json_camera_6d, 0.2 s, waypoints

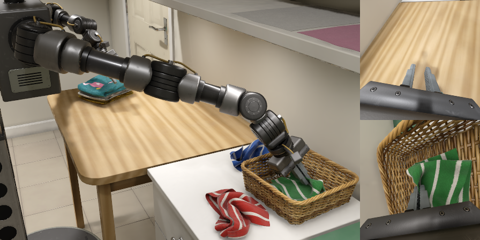R 359 169 1193, 60 72 36, -70 69 -21, 3. L -270 -179 1801, 57 81 -9, -79 52 -33, 25. Camera 691, -2 -91 -40
{"right": {"position": [0.359, 0.169, 1.193], "rotation": [0.399, 0.122, -0.909, -0.696, 0.685, -0.214], "gripper": 0.003}, "left": {"position": [-0.270, -0.179, 1.801], "rotation": [0.222, -0.259, -0.940, -0.788, 0.520, -0.330], "gripper": 0.025}}

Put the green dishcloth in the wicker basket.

{"right": {"position": [0.368, 0.175, 1.200], "rotation": [0.392, 0.111, -0.913, -0.679, 0.704, -0.206], "gripper": 0.000}, "left": {"position": [-0.270, -0.179, 1.801], "rotation": [0.222, -0.253, -0.942, -0.786, 0.525, -0.326], "gripper": 0.025}}
